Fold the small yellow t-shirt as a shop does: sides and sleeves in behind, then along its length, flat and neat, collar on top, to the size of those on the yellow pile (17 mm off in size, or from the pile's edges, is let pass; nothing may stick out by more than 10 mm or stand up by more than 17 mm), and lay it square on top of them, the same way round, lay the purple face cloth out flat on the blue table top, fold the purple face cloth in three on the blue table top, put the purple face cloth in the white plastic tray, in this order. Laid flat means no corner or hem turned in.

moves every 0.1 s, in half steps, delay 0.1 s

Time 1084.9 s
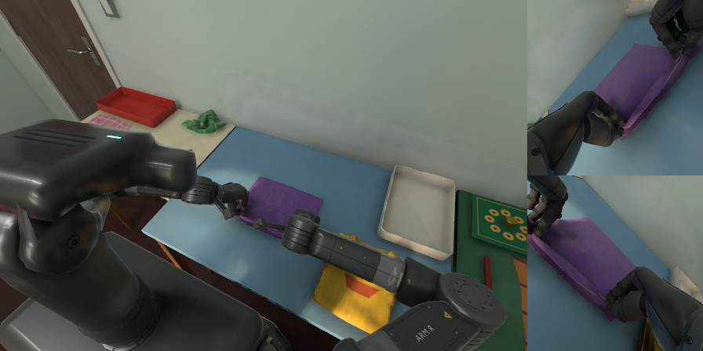C547 R519674346499600500528500596001t515535625i525549625m503552626r487547621l472549609e580624280 L474674370500600500428500430000t516465625i525452625m504450625r487453622l472451609e378630368

R502510500 L500508502
L500504500
R500502498
hold
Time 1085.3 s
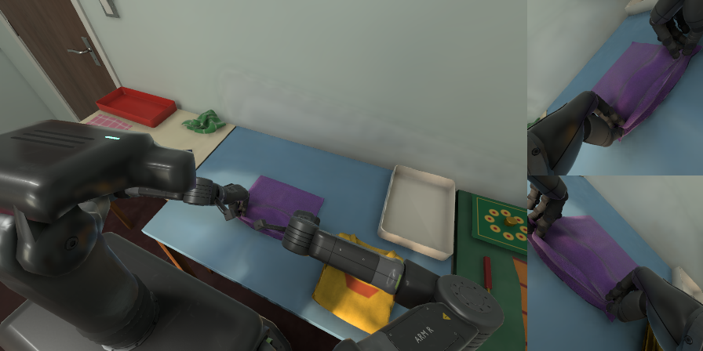C547 R519675346499600501528500596001t515535625i525549625m503552626r487547621l472549609e580625280 L474675370500600500428500430000t516465625i525452625m504450625r487453622l472451609e378630368

L498502500
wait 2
R500502498t502523491i495490496m501495497r500503501l500503501 L498502498t501478492i495509496m500503498r500497500l500498500
R499502494t501507497i497502500m501507500r500509501l498513502 L496502496t500494497i497497500m500491500r499489501l498488502
R495502491t500488499i497520501m501515500r499526501l499525501 L495502491t499512499i497479501m500478501r499477502l499476501
R495502489t501482499i499525501m500520500r499527500l501526499 L495500489t500519499i500472501m500474501r500477500l500475500
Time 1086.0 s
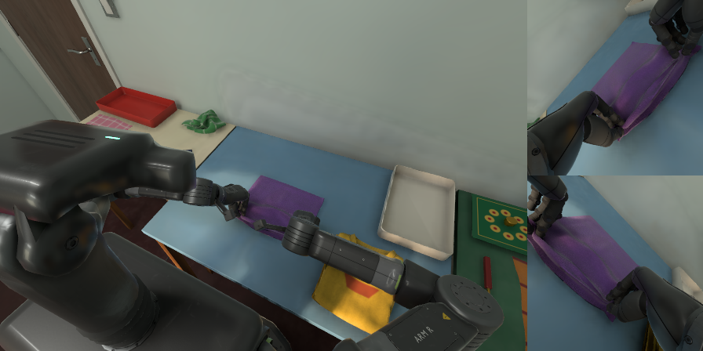C547 R519675346499600501527500596004t514535625i523552626m504556625r487553622l471556611e580625280 L474675370501600500428500430003t514465625i523450626m504445625r487446622l471444611e378631368

R495502489t500479500i499526498r501519499l502517498 L495500489t500521500i499473498m500479500r501485499l501485499
R495500489i498520496m500514500r501509499l502508499 L497500490t500512500i498480496m500486499r501491498l502491499
R495500489t500493500i497514496m500510499l501503499 L497500490t500504500i497488496m501492499r500494499l501495499
R493498489t500496500i498506498m500508499 L497498488i498496499
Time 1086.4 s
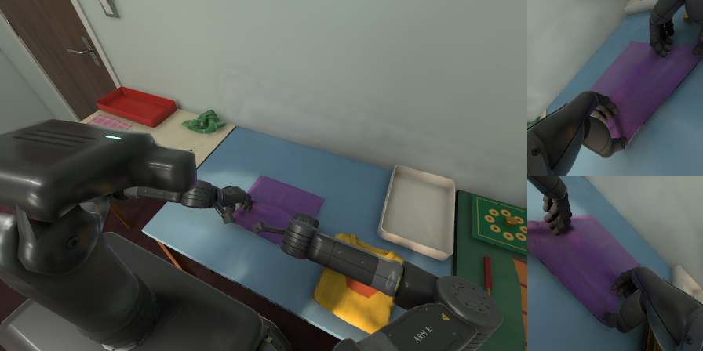C547 R518675344500600501528500596048t515515624i521580624m504576625r488577622l472579610e580625280 L473675368500600500428500430049t515484624i521419624m504420625r487426622l472422610e377631367

R493498491i500497502m500505500 L495498487i500503502
R493498491t500503500i501497502r500498500l500499500 L495500489t500493500i501503503l500501500
R495498491t500512499i501494502m500497500 L497502490t501486498i501506501m499503500r500501500
R495498489t501520497i501492500m500494499 L497502490t502479496i500509500m499506500
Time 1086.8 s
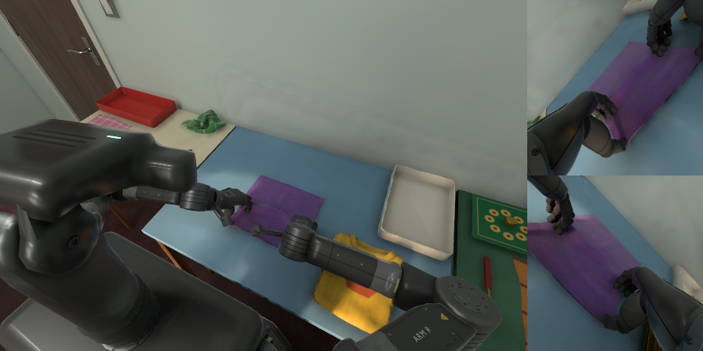C547 R517675343500600500528500596052t515515624i520581625m504582625r488577622l473579609e580626280 L472675366500600500428500430048t515481624i520419625m505417625r487423621l472421609e377631367

R495500489t502523495i500490499m500493499 L497502488t502481496i500510499m500507500
R495500489t501514497i500492499m500494500r500497500l500497500 L495500489t500491499i500506500m500505500r500503500l500503500
R495498491t500503500i500496500m500496500r500495500l500495500 L495500489t499500501m500504500r500505500l500505500
R495498491t499496502m500497500r500494500l500494500 L495500489t499504502r500506500l500506500
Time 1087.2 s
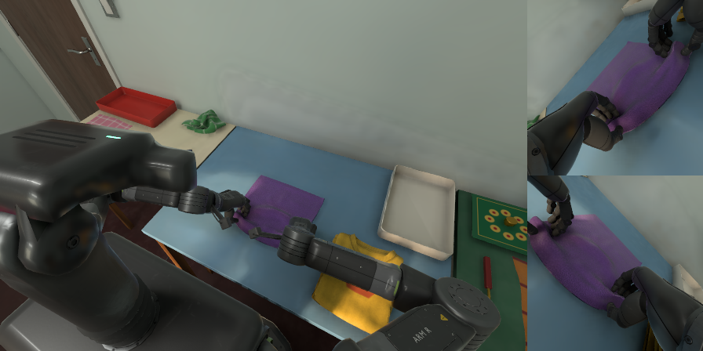C547 R516675341499600500528500596020t517537620i521571624m504574624r488574622l473577609e580627279 L472675364501600500428501430021t516462621i520428625m504425624r487425621l472423609e377632366

R495498491t499494503i500500501r500495500l500495500 L497502490t499505502l500505500
R495498491t499495502m500498501l500496500 L497502492t500504501r500503500
Rt500496501i500501500r500498500 L499502494t500504501i501500500m500501501
Rr500498500l500498500
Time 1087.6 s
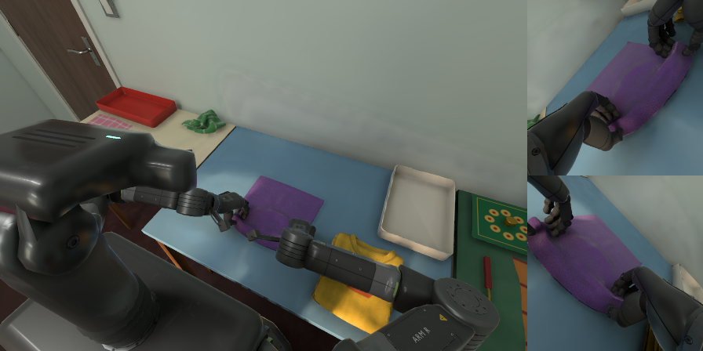C547 R515675339500600501528500596025t515531623i521571625m504571625r488569622l473570609e579627279 L471675363501600500428501430025t515467623i520428625m504426624r487430621l472429609e377632366

Rm500499500r500498500l500498500 Lt500503501i500499500
Rt500499501 Lt500503501r500501500l500501500
Rt500499501
hold
Rt500499500
L498502498t500502500
R498500496t500496500i500502500m500502500r500503500l500503500 L499502494502500500500t500505500i500498500m500498500r500497500l500497500
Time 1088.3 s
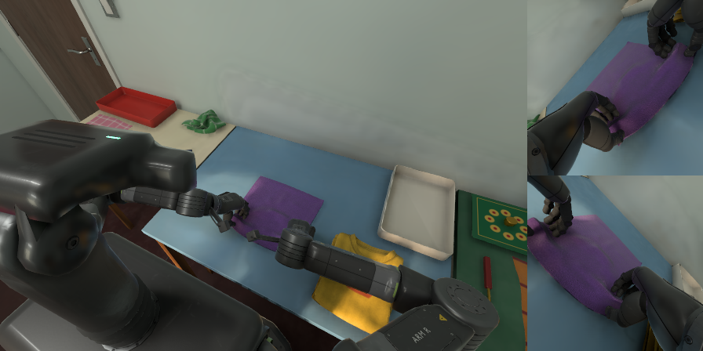C547 R515675339500600500528500596028t515529624i521572625m504570625r488567621l472568609e579627279 L471675362501600500428501430027t515470624i521428625m504427625r487432621l472429609e377632366

R497500492502500498500t500490500i500505500m500506500r500509500l500509501 L497502492t500511501i500495501m500496500r500492500l500492500
R495500489t500487500i500507500m500509500r500512500l500511500 L495502489502500498500t500514501i500494501m500494500r500489500l501490500
R495500489504500498500t500488500r500510500l500510500 L495502489502500498500t500513500i501495500l501492500
R493500491504500498500t500491500 L495502487502500498500t500511500i501496500m500496500
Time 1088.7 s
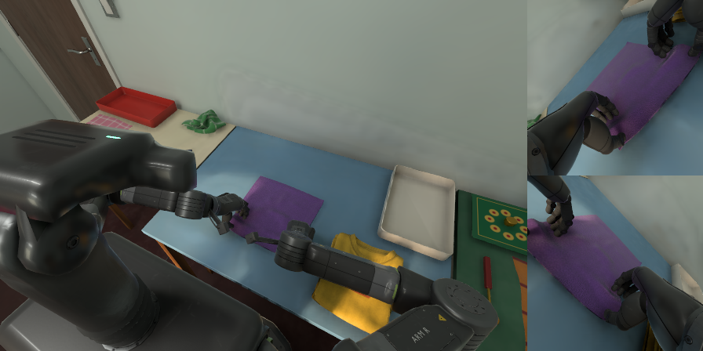C547 R514675338500600502528498596044t515518624i521578625m504577625r488577622l472578610e579628279 L471675361501600502428502430042t515479624i520422626m504422625r487423621l472421610e376633366

R495500489 L497502490502500498500t500509500
R495500489502500498500t500496500 L495502489502500498500t501508500m500498500
R495500489502500496500 L495502489504500498500i500499500
Lt501506501i499500500m500500501
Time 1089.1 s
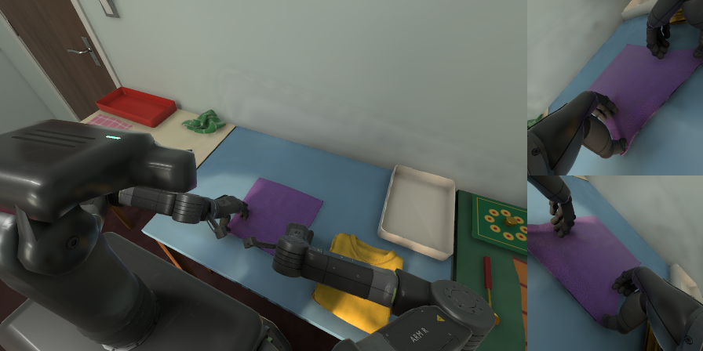C547 R513675336502600504528496596050t515514624i521579625m504579625r488580622l472582609e579629279 L470675359502600504428504430051t514486624i521420626m504420625r487420621l473418610e376634365

Li500501500m500501500
Rt500498501 Lt501501501m501500500r500501500l500501500
Lt501494500i500503500m500501500r500505500l500505500
Lt501489499i500505500m500502500
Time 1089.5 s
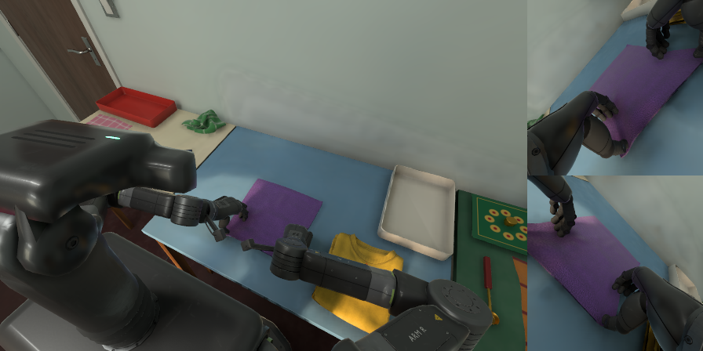C547 R513675336502600504527495596051t515513624i521579625m504579625r488580622l472582609e578629280 L470675359502600504428505430051t514487624i521421626m504420625r487422621l473420610e376634365

Rt499499500 Lt501488499
Lt501492499i500504499m500503499r500503500l500503500
Lm500503500r500504500l500504500
Li500502500m500503500r500504500l500504500
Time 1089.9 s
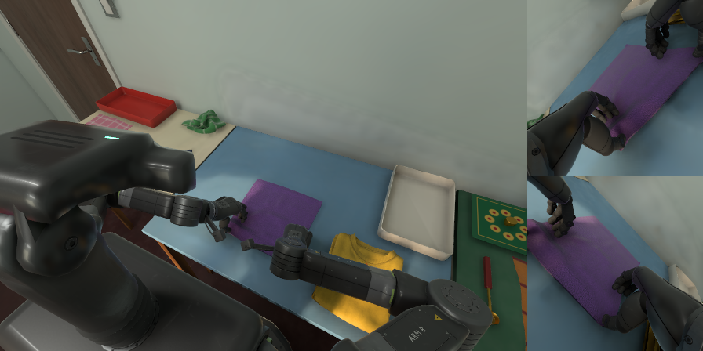C547 R513675336502600504527496596051t515513624i521579625m504579625r488580622l472582609e578629280 L470675359502600505428505431037t515477623i521426625m504424625r487427621l473425610e376634365

Lt500501500
Rt500500501 Lt500502501r500502500l500502500
hold
R502492500 L500492500
R502474500 L500474500m500501500r500501500l500501500
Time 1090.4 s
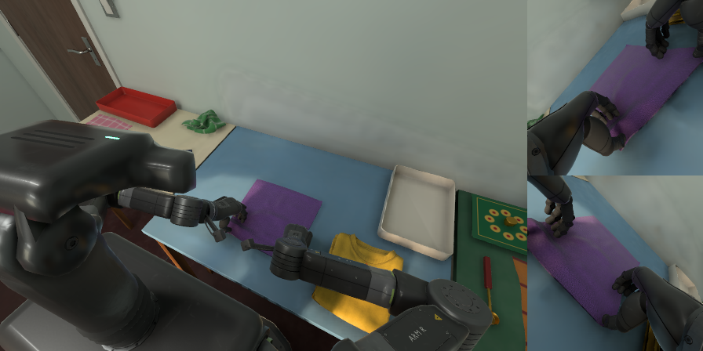C547 R513675336502600504527496596050t515514625i521579625m504579625r488580622l472582609e579629280 L470675359503600505428505430036t515477624i521427625m504425625r487430621l473428610e376634365

R502456502t500500499 L502458502500498500500
R504450504500500502500 L501450506498498502500t500507500i500494500m500496500r500490500l500490500
R505452507498500502500t500501499e507466509 L501450510t500507500m500495500
R509454509498500502500 L502452514496500502500
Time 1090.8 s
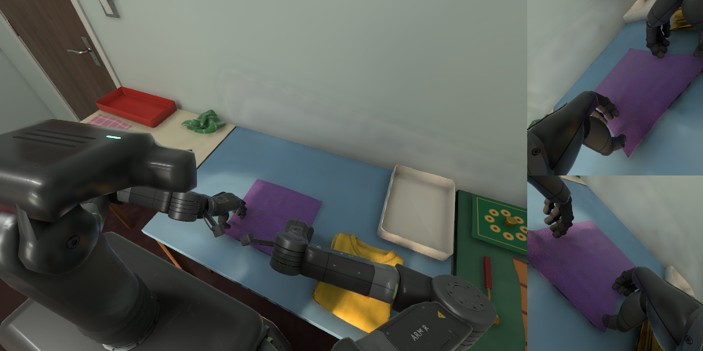C547 R513667337502600504528496596050t515514624i521579625m504579625r488580622l472582609e580624281 L470668360502600504429504430043t515482624i521424625m504424625r487426622l472423610e377630367

R512452516498500502500 L504452521i500498500
R516454518498500502500 L503454525496498502500
R518456522498500502500 L503454529
R519458524498500502500 L504456533498498502500
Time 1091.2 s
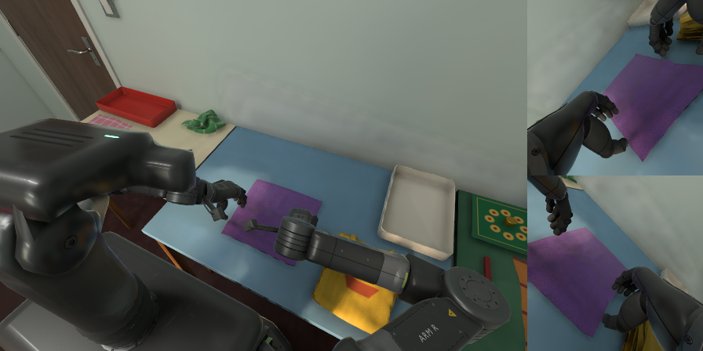C547 R516658340501600502528498596050t515514624i521579625m504579625r488580622l472582609e581618282 L470658364501600501429502429049t515485624i521421625m504421625r487421621l473419610e378625370

R516466522498500502500 L503466529
R509480511 L502482514
L500494502500500500500
hold
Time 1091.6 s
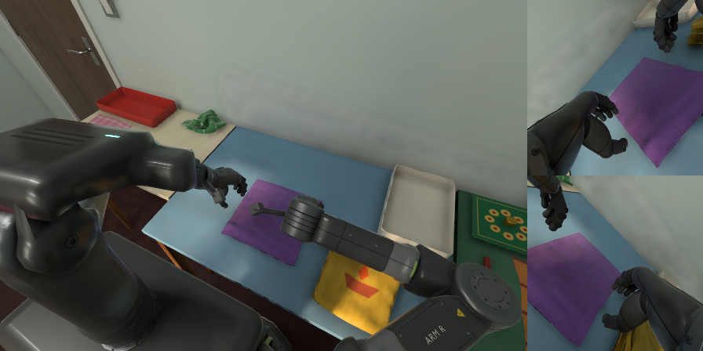C547 R519653344500600500528500596050t515514624i521579625m504579625r488580622l472582609e581615282 L471653369500600500430500429049t515485624i521421625m504421625r487421621l473419610e378622371

hold
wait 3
L500500496
hold
hold
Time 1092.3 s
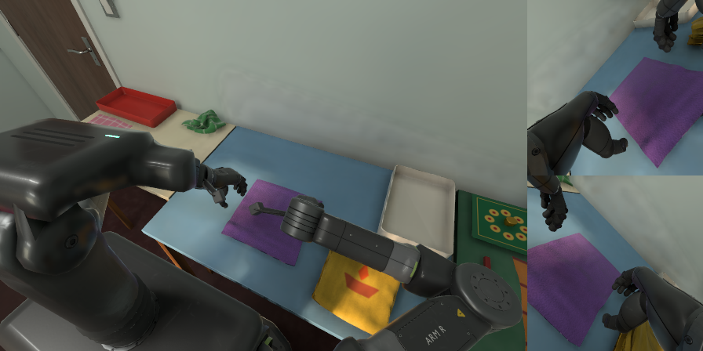C547 R519653344500600501528499596050t515514624i521579625m504579625r488580622l472582609e581615282 L471653368500600500430500429049t515485624i521421625m504421625r487421621l473419610e378622371

hold
B496501500
B483503500
B468507499
B458509499
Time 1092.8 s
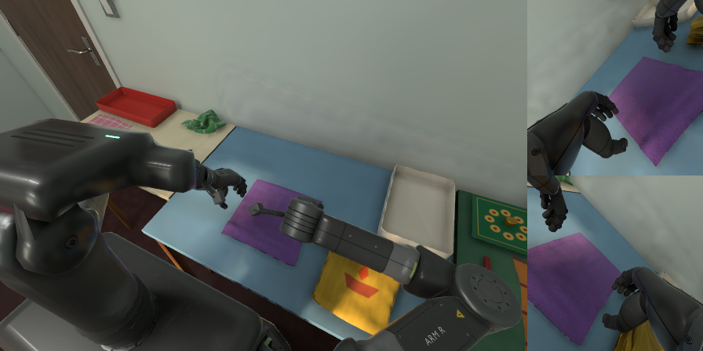C547 R517654341499600500528500596050t515514624i521579625m504579625r488580622l472582609e577615277 L469654366500600500430500429049t515485624i521421625m504421625r487421621l473419610e374622366

B458509499
B468506500
B484503500
hold
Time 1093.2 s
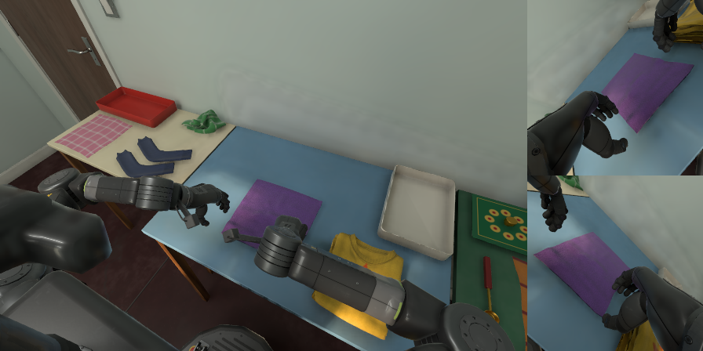C547 R505652326500600501528498596050t515514624i521579625m504579625r488580622l472582609e569615266 L457653351501600501430501429049t515485624i521421625m504421625r487421621l473419610e366622355

hold
hold
hold
L495494493
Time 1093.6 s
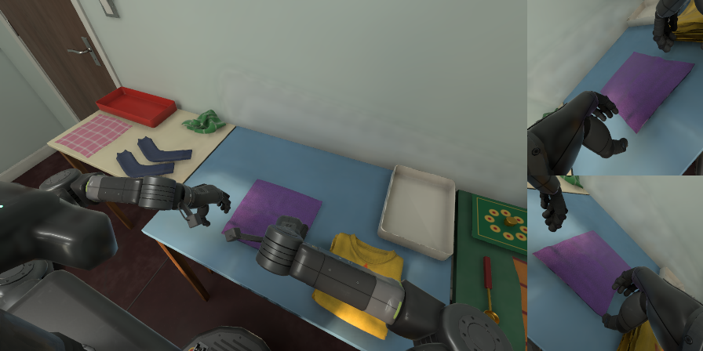C547 R507653328499600500528500596050t515514624i521579625m504579625r488580622l472582609e569615266 L459654353500600500430500429049t515485624i521421625m504421625r487421621l473419610e366622355

hold
hold
hold
hold
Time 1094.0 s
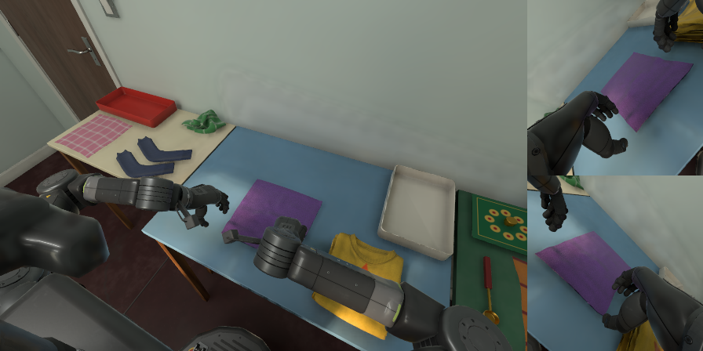C547 R506653328500600501528499596050t515514624i521579625m504579625r488580622l472582609e569615266 L458653353500600500430500429049t515485624i521421625m504421625r487421621l473419610e366622355

hold
R502514498502500498500t500502500i500498500m500498500r500498500l500499500 L506514497502498498500t500497500i500502500m500502500r500502500l500501500
R504532500504500496500t500508500i500493500m500492500r500492500l500493500 L515530496504494496500t500494500i500508500m500507500r500508500l500506500
R506544501506500497500t500501500i500499500m500499500r500494500l500494500 L519542494506492497500i500507500m500510500r500505500l500510500
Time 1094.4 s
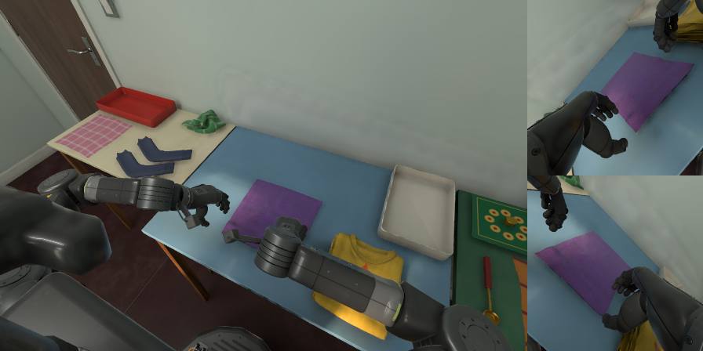C547 R506655328500600502528498596048t515515624i521578625m504578625r488579622l472581609e569617265 L459655353501600501430501428047t515484624i521422625m504422625r487422621l473419610e367625355

R506542503506500497500t500507499i500497500m500499500r500495500l500495500 L519542494506492497500t500496500i500505500m500505500r500505500l500504500
R506542503506500497500t500501500m500498500l500499500 L519540494506494497500t500497500i500504500m500504500r500504500l500503500
R506542503506500497500t500504500i500496500m500495500r500496500l500496500 L519540494506494497500t500497500l500502500
R504542500506500497500t500503500i500496500m500495500 L519540494506492497500t500497500
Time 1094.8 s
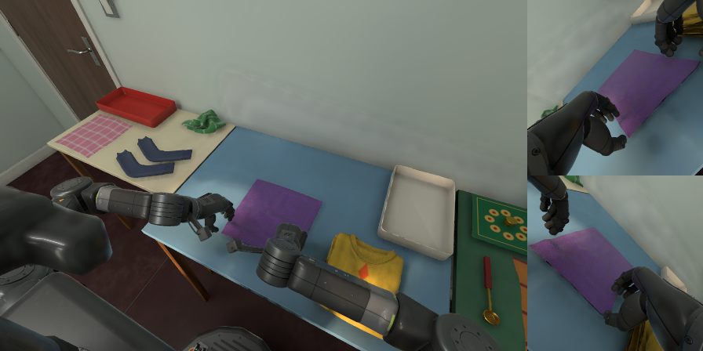C547 R508664329503600506528494596038t515521624i521574625m504574625r488572622l472575609e569623263 L463664352503600505434506425034t515479624i521430625m504430625r487429621l472427610e371631354

R504538500506500497500t500504500i500496500m500496500 L517538494506492497500i500502500
R502524500t500500501i500499500m500501500 L511524495t501491498i500505499m500503499
Rt500507499i500497500m500498500 Lt500499500i500501500m500501500
Rt500501500i500499500m500499500 L500498498i500498500m500499500
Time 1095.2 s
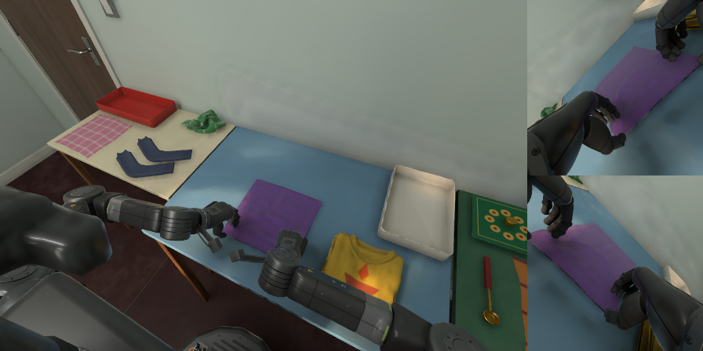C547 R509670330504600509527490596032t515523625i521570625m504571625r488569622l472572609e568626261 L466670352504600509437510423025t516473623i521434625m504432625r487430621l472428610e374636353

Rt500505499i500499500 Lt499503501
Rt500498500
R500504498 L500504500
R498514498e500502500 L500514502
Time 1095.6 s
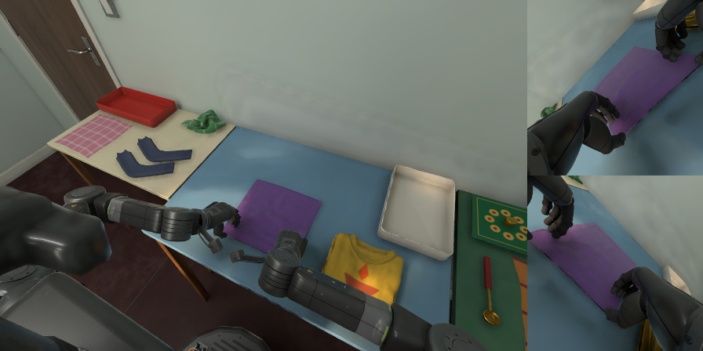C547 R508670330504600509527490596028t515527624i521569625m504569625r488569622l472572609e568626261 L466670352504600509437510423029t515475624i521431625m504431625r487430621l472428610e374636353

R498522498 L500522502
R498520500 L502520502
R500514500 L502514502
R500508498 L500506500
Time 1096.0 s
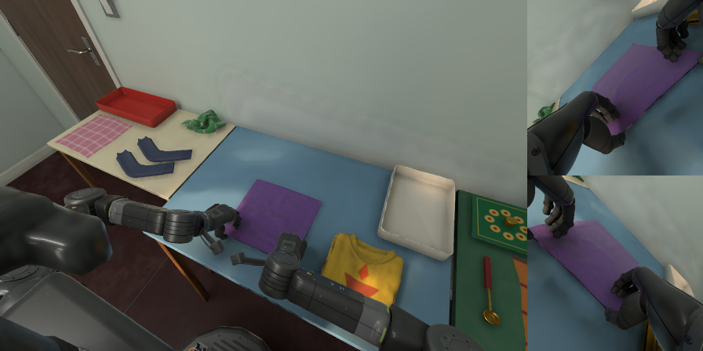C547 R508675330504600509527490596029t515525624i521569625m504569625r488569622l472572609e568628260 L467675352504600509437509423029t515475624i521431625m504431625r487430621l472428610e373637352

L500502498
Ri500501500r500498500l500498500
Rt500505499i500498500m500499500r500495500l500495500
Rt501511498i500495499m500497499
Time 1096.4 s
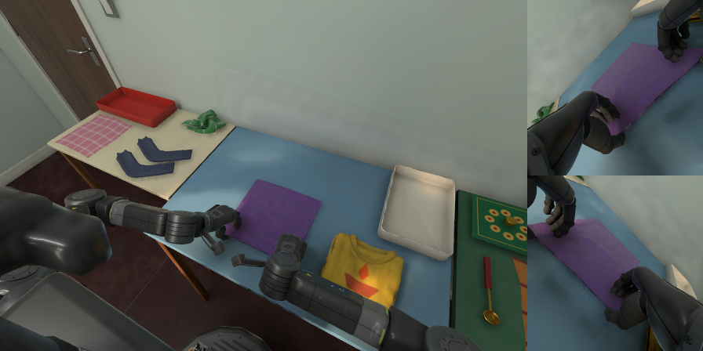C547 R508675329504600509527490596029t515525624i521569625m504569625r488568622l472571609e568628260 L467675352504600509437509423029t515475624i521431625m504431625r487430621l472428610e373638352

Rt501513497i500493499m500496499
Rt501509498r500498500l500498500 Lt501500500
Rt500501500i500498500r500498500l500497500
Rt499497501i500501500r500497500
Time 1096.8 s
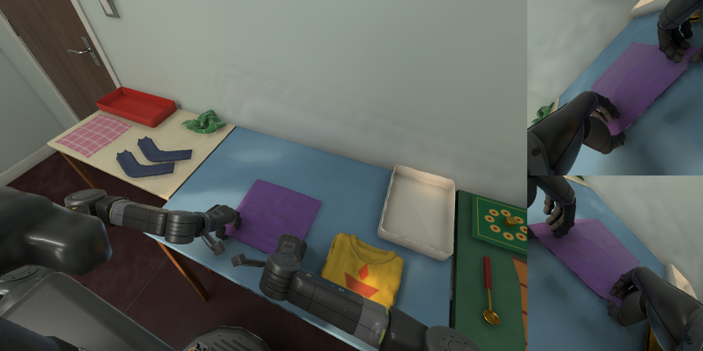C547 R508675330504600509527490596012t516538621i521563624m504565624r488564622l472566610e568628260 L467675352504600509437509423029t515475624i521431625m504431625r487430621l472428610e373638352

Rt499495502i500502501m500499501l501498500
R500500500t499495502m500500501 L498500498
R500502500r500499500l500499500 L498502498
R498504500m500499500r500498500l500498500 L500504498
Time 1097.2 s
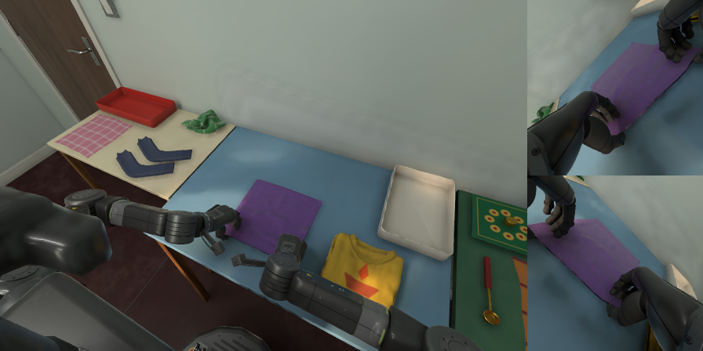C547 R509676330504599509527490596018t515532624i521564625m504565625r488561622l473564610e568628260 L467675352505600509437510423029t515475624i521431625m504431625r487430621l472428610e373638351

R498506498 L500506500
R500508498t500499500 Lt501501501
Lr500502500l500501500
Rt501498501 Lt501496500i500502500m500501500r500505500l500505500
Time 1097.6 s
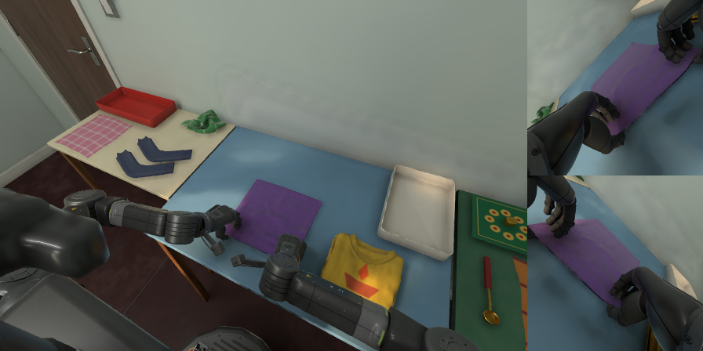C547 R508676330504599509527490596017t514532623i521564625m504564625r488560622l473562609e568628260 L467675352505600509437510423029t515474624i521431625m504431625r487431621l472429610e373638351

Lt501491498i500505499m500502500r500506500
Lt501493499l500504500
Lt501496499i500502500l500503500
R500508500l500499500 Lt500501500m500501500r500502500
